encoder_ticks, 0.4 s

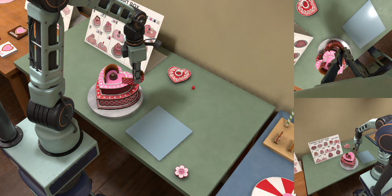R joints -18 11 -21 122 5 47 27, 410 -4 187, 0 0 -100, -54 -84 0, 7. Torso joints 418. Base. Camera -253 -627 1074, 51 44 -74, 65 -76 -1
1839,2175,1814,3440,2105,2584,2358,7,418,0,0,2048

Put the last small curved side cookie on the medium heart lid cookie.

1773,2152,1872,3469,2088,2578,2369,8,418,0,0,2048
